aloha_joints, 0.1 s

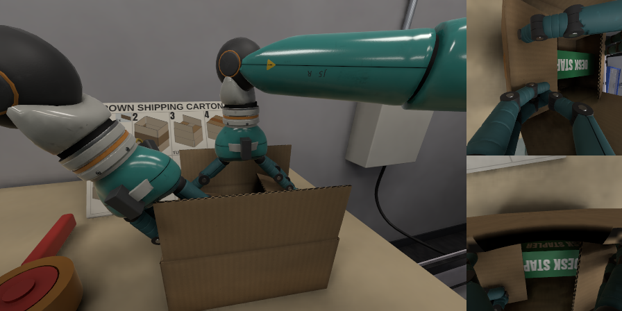R joints 78 23 -61 73 -111 95 -37, 504 -17 100, 2 -3 -100, 15 -99 3, 126, tips 0 -102 126, 12 103 128, -12 104 128. L joints 58 54 -58 122 -119 62 -7, 411 52 109, 26 -47 -84, 2 -87 49, 0, tips 0 2 143, 12 0 145, -12 3 144. Torso joints 484. Base. Head 0 20. Camera 201 0 301, 94 0 -34, 0 -100 0
[1.009, 0.936, -1.018, 2.134, -2.074, 1.090, -0.121, 0.00, 0.000, 0.002, 0.143, 0.012, 0.000, 0.145, -0.012, 0.003, 0.144, 1.365, 0.401, -1.057, 1.281, -1.930, 1.658, -0.645, 1.00, 0.000, -0.102, 0.126, 0.012, 0.103, 0.128, -0.012, 0.104, 0.128, 0.484, 0.000, 0.000, 0.000, -0.001, 0.350]

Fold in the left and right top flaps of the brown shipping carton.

[1.006, 0.936, -1.019, 2.131, -2.077, 1.087, -0.123, 0.00, 0.000, -0.015, 0.132, 0.012, 0.014, 0.137, -0.012, 0.014, 0.137, 1.349, 0.401, -1.062, 1.278, -1.937, 1.636, -0.649, 1.00, 0.000, -0.101, 0.126, 0.012, 0.102, 0.128, -0.012, 0.106, 0.123, 0.484, 0.000, 0.000, 0.000, -0.001, 0.350]
